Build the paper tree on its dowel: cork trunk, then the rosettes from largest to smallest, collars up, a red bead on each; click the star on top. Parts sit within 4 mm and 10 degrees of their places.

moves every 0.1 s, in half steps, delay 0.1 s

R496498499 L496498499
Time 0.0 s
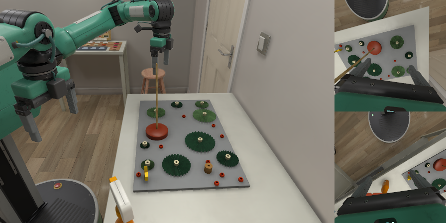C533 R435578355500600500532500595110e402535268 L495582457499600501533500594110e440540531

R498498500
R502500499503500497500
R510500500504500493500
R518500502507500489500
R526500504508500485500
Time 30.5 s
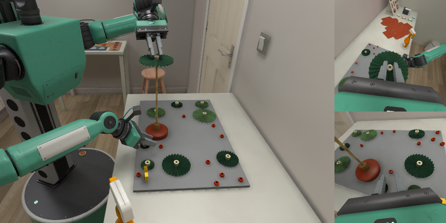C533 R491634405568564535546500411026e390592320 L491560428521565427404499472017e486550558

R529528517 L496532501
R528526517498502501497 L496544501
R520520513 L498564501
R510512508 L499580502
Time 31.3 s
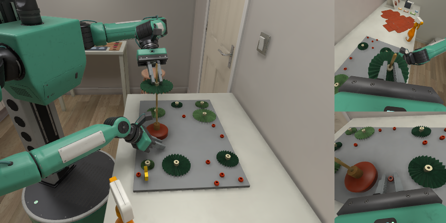C533 R498642409568565534545499411020e396597324 L491587428521565427404499472018e487562560

R500498500500500500497 L498598501
L498596501e497552505
L496592501e496550499
R498496501 L499586502e494550502
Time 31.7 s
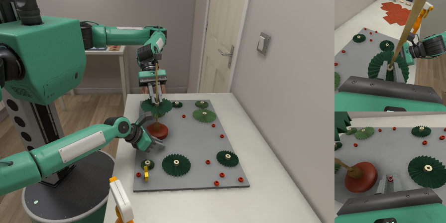C533 R499642409568565534545499411016e396597324 L491611428521565427404499472018e487578561

R499490496 L499572502e494544502
R501478489 L498552501e496532499
R502458485 L498532501e498520499
R502438485500498500500 L498516501e499510498
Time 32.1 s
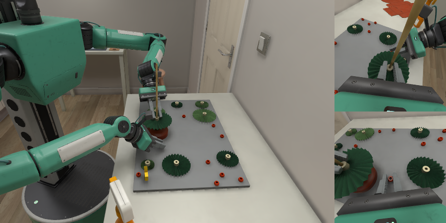C533 R499638407568565534545499411016e395593323 L491625428520565427404499472018e485585561

R499422498500496500500 L498506501
R497416511500496500500e514454496 L498500501499500498513
R494416516500496500500e511454495
R495416518500494500500e512456497
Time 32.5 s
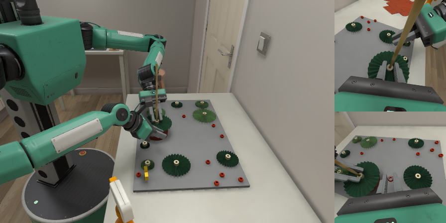C533 R499624407567565536547499412016e396586321 L491627428521565426404499472031e485586561

R495418518
R495416518500496500500 L499496502
R495416518500494500500 L496492507
R495418518 L494484514
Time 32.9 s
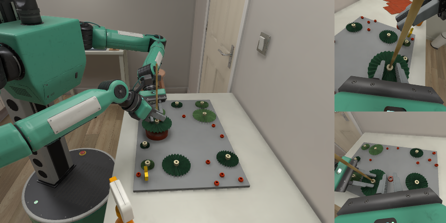C533 R498604411566565538551499414016e400575321 L491626428521564426404499472031e485585562

R495416520500496500500e519458507 L493480535
R495416520502494499500e516454506 L497480557500498500500
R495416520 L518488568500494500500
R495418518500496500500 L546498568500490500497
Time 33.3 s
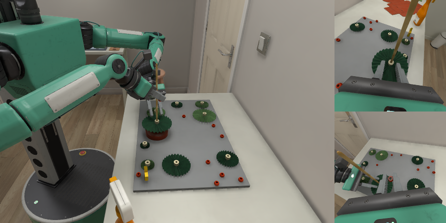C533 R497586415564565541554500416016e403566323 L491623437522564427404499471031e481583572

R495418518500496500500 L568506560500486500500e477486546
R495418518500496500500 L579512555500484500496
R492420523500494500500 L581512553500484500500
R491428534500494500500 L581512553500484500500
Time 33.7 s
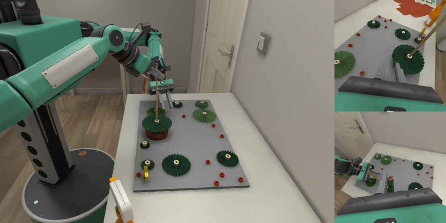C533 R496568419563565543556500417016e407558326 L506625450529564429408499461026e476581581

R488450549499494498500 L583512552500484500500
R485474558 L583512552500484500500e492492515
R486492547500496500500 L581512553500484500500
R491502527 L578510551500484500500
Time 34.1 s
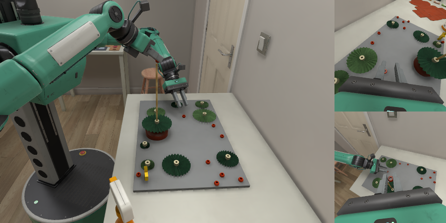C533 R494560428562565545559499419016e412553329 L523628460536564433413499452026e474580585

R495504512 L570508545499486498500
L558508536501488498500
L540506526502492499500
L523502515500494500500
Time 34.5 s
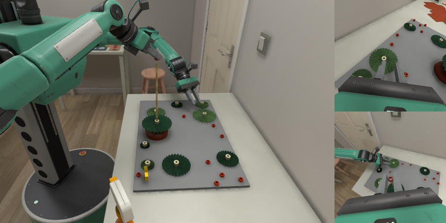C533 R494560432561565545560500420016e414553331 L540630470544565437419499442026e473580587

L510498506
L501498502
hold
hold
hold
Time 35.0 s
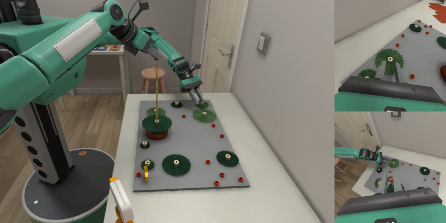C533 R493560432561565546560500420016e414553331 L542631472545564438420499440026e473580587

hold
L497498497
hold
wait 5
R496508499 L500502494
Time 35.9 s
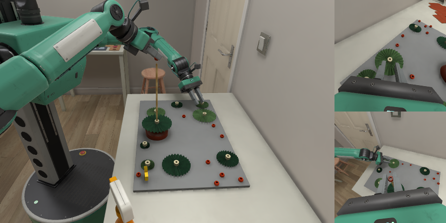C533 R493560432561565546560500420016e414553331 L542631471545564438420499441026e473580587

R495516497 L505506488
R497522497 L511516480e516506475
R498526499 L518522474e520508468
R498538501 L521526469e521514463
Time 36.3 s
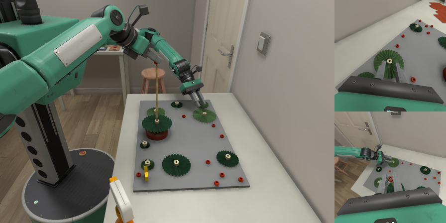C533 R493564431561565546560500420016e413555330 L544634468545564438420499441026e475581584

R498552501 L517526472500500500497e519516464
R498572501 L513520480500500500496e513512474
R496590499e494546491 L507512488e509510481
R496600499e492550492 L501504496500500500497e506502490
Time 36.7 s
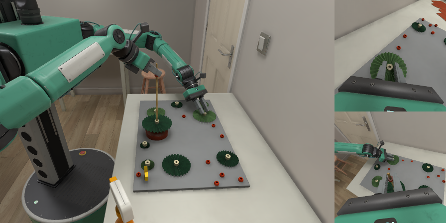C533 R493578432561565546560500420016e413561329 L548639463545565438420499441022e478584577

R498602499e493554496
R498602499e493558496 L498498501499500498497
R498602501e493558498
R498602501
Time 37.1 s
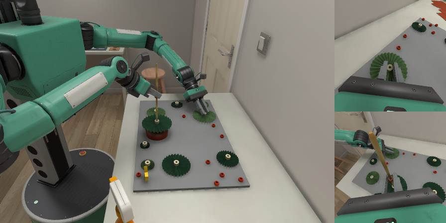C533 R493603432561565546560500420016e410575328 L548639463545564438419499441017e479584577

R498598499
R498580499
R498560501 L498496501
R498540501e499520504 L498488501
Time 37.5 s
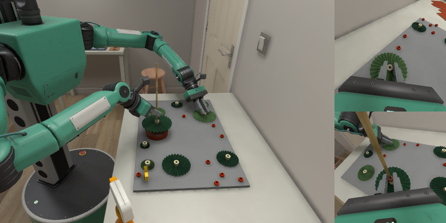C533 R493620432561565546560500420016e409585328 L548639463545564438419499441017e479584577

R498522499 L496476499
R498508499 L493454496
R498500499500500500515 L488434493500502500500
R498496501 L478420487500504500500
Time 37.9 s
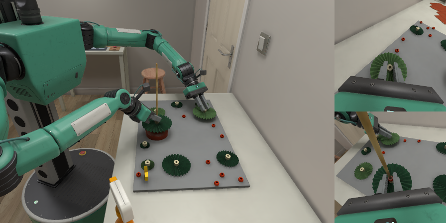C533 R493625431561565546560500420028e408588328 L547630462545564437419499441017e479580578

L468412480500508500500
L460410474501508502500e506458498
L455410473500508500500
R493490496 L455412471502510499500
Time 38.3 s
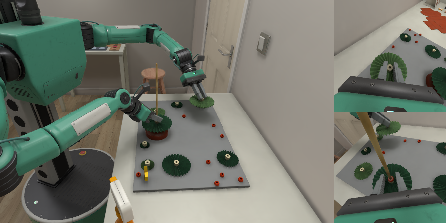C533 R493625432561565546560500420031e408588328 L539612457541564435416499446017e479572578

R485482490 L455414473500510500500
R474480474500502500500 L455412473500510500500
R469482457500504500500e457480470 L455414473500510500500
R491492444500508500500 L455412471500510500500
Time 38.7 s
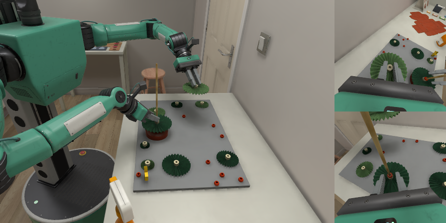C533 R489621426562565545559500419031e402585324 L530593452536564433412499452017e480565577

R522502438500512500497 L455412473500508500500
R552510434500516500500 L458414474500508500500
R568514432499520498500e503502503 L457416472500510500500e506460478
R575516432500520500500e512502507 L455414473500510500500
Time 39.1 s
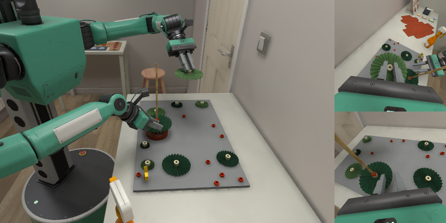C533 R497623414566565539551500414028e399585322 L522577446532565431410500457017e481559574

R573514432500520500500e515504508 L451414472500510500500
R571514433499520498500e520506513 L443424468500510500500
R573516432499520498500e523508515 L436436462500510500500
R575516432500520500500e528506517 L428460456498510501500
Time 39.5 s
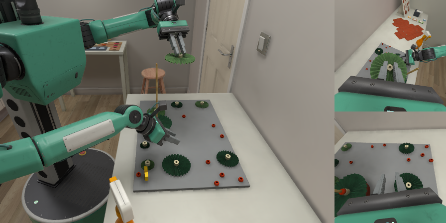C533 R516627397571564527536500407028e403586324 L509558439526565429406500465017e483548567

R573514432500522500500 L425482454498510501500
R575514434498522501500 L429500459500508500500
R571516435498520499500 L441508466500506500500
R563512441499518498500 L459508478500504500500
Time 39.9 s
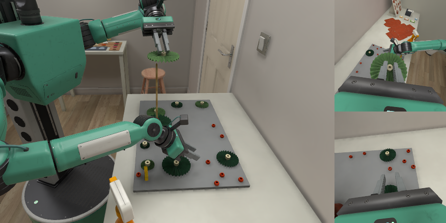C533 R530630384574565517523500403028e407587328 L496557430523565427405500470017e484545561

R553510452500516500500e529504523 L474504487500504500500
R539504467500510500500e526500520 L486502494
R522500482499506498500e518500514
R508500492
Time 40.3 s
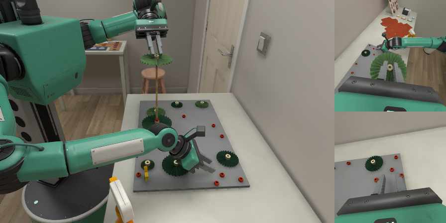C533 R541633374576565510513500401028e414588332 L491558427521565427404499472017e485544558

hold
hold
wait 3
R499496502 L499498502
R499496504
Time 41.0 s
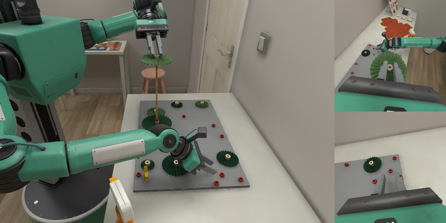C533 R542633373576564509512500401028e414588333 L491558428521565427404499472017e485544558

L497498503
hold
hold
R502502501 L498506501500500500497
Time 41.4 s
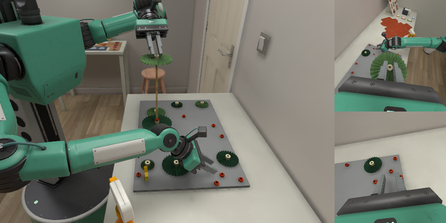C533 R542633374576564509512500401028e414588333 L491558428521565427404499472017e485544559

R511508501 L498514501500500500496
R521516502 L499520502500500500509
R530524504 L499526502
R535528505 L498538501
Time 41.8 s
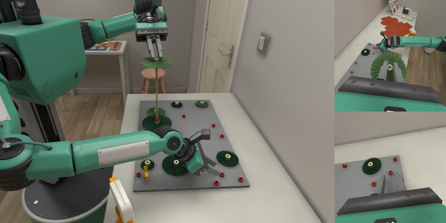C533 R546636374576564510513500401028e416589335 L491562428521565427404499472016e485546559

R532526504500502500497 L498550501
R524518504500502500496 L498568501e504532507
R511512503 L498586501e504538507
R502504501500500500497 L498596501
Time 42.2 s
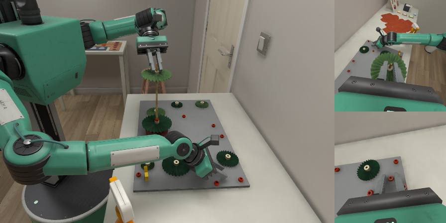C533 R552641375576565509512500401024e422592341 L491578428521565427404499472016e486553560

L498598501
R498498501499500498497 L498600501
R498498501e501504504 L498598501e502554501
R498498501500500500497e505498505 L496596501e500552500
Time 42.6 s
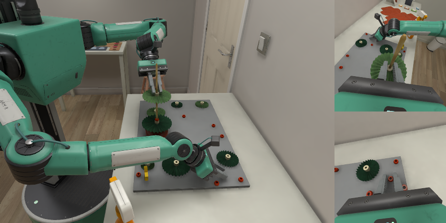C533 R552642375576564509512500401018e422592341 L491597428520565427404499472016e487563561

L497592503e499554496
L499578502e498548501
R496496501 L498558501e499534496
R490490501 L498536501
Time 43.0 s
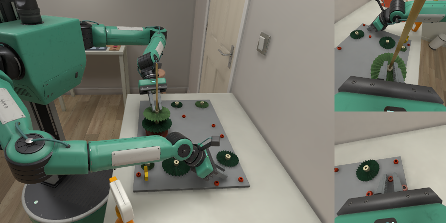C533 R552642375576565509512500401016e423591341 L491617428520564426404499473016e487575561

R483478498 L498520501
R471460502500498500500
R460448505 L496500501500498500515
R454438515500496500500
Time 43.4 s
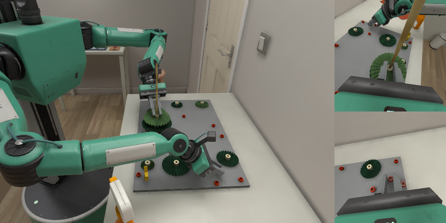C533 R547634375576564510513500401016e418588336 L491620428521565426404499472028e487577561

R455434527500492500500 L498498501
R460434536500490500500
R464434541500488500500 L499496502
R464438543500488500500e492466488 L496490507
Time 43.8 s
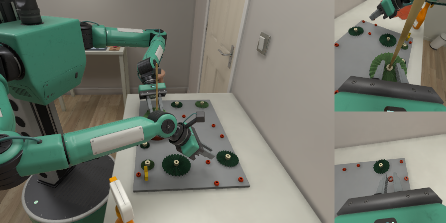C533 R539622381575564514518500402016e414584332 L491620428521565427404499472031e487578561

R464436541500490500500e495468491 L494484516
R464436541500490500500e496470493 L494478539499502498500
R464434543500488500500e499472496 L502476560499504498500
R464436543501488502500 L531482562500508500500
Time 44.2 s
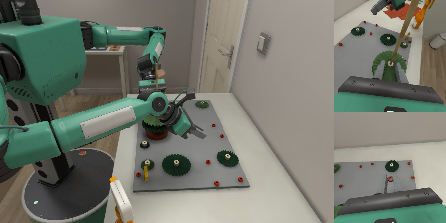C533 R531608390574564520526500404016e412577329 L490616434521564426404499473031e485576566

R462434544501488502500 L563486555501510502497
R464436541500488500500 L585490545500512500500
R464436541500488500500 L594494541500514500500
R465438541500490500500 L593494537500514500500
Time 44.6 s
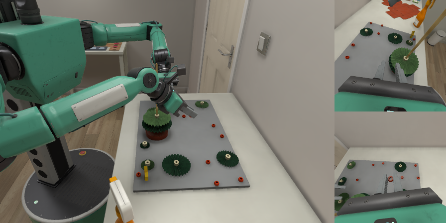C533 R522593400571565527536500407016e411570328 L508614446513565425402499482028e479570578

R464434541500490500500 L594492534500516500500
R462434542500488500500e505466505 L594496526499518498500
R464434541500488500500e503464503 L586502512499520498500
R464438541500488500500 L558510476500520500500
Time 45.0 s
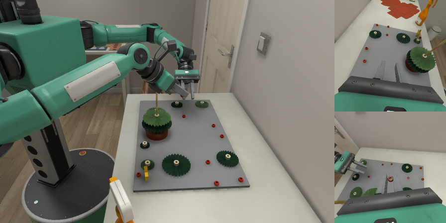C533 R516580408569565532542499409016e411565328 L527613451505564423400499493028e480573577

R462436542500488500500 L530516444500522500500
R461434540500490500500 L498522418499520498500
R461438540502490499500 L473524410499516498500
R455444548502488499500 L462524405499514498500e523512419
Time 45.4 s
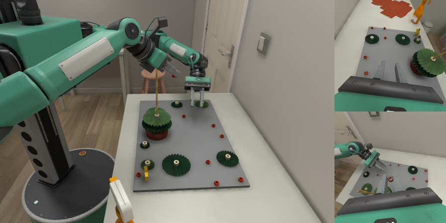C533 R507565418566565538550500414016e412556329 L531618436492564423400499510028e487580558

R452454551500486500500 L460524405499514498500
R450474551500488500500 L458524406500514500500
R452492551500488500500 L458526406500514500500
R462502537500492500500 L460524405500514500500
